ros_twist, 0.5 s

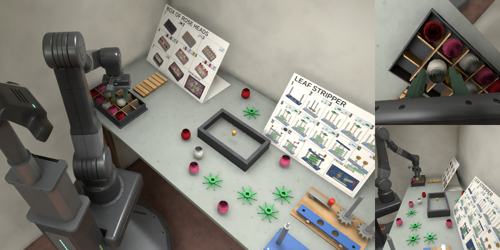R 433 50 77, 0 0 -100, -26 97 0, 41. Base. Camera -513 -497 1151, 62 16 -77, 25 -97 0

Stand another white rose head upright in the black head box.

twist: {linear: {x: 0.001, y: 0.000, z: -0.046}, angular: {x: 0.00, y: 0.01, z: 0.00}}
gripper: {position: 0.054}
cmd_vel: {linear: {x: 0.000, y: 0.000}, angular: {z: 0.000}}
